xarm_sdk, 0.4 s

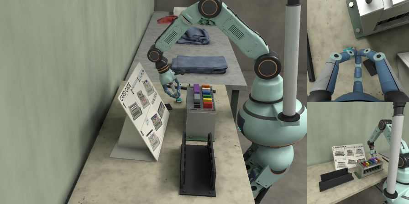R 387 -83 916, -44 -4 -90, 65 67 -35, 4, tips 0 -10 147, 8 5 146, -8 5 146. Base. Camera 378 1618 1668, 7 -90 -42, -100 -8 1
arm.set_servo_cartesian([387.5, -83.4, 915.7, -158.7, -16.0, 129.8])
arm.set_gripper_position(25)
arm.move_thumb(0.0, -10.1, 146.6)
arm.move_index(8.5, 5.5, 146.1)
arm.move_middle(-8.4, 5.5, 146.1)
base.move(0.0, 0.0, 0.0)

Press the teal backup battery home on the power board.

arm.set_servo_cartesian([384.0, -96.8, 931.3, -177.3, -24.1, 126.9])
arm.set_gripper_position(312)
arm.move_thumb(0.0, -34.1, 146.6)
arm.move_index(29.5, 17.5, 147.1)
arm.move_middle(-29.4, 17.5, 147.1)
base.move(-0.1, 0.0, 0.0)
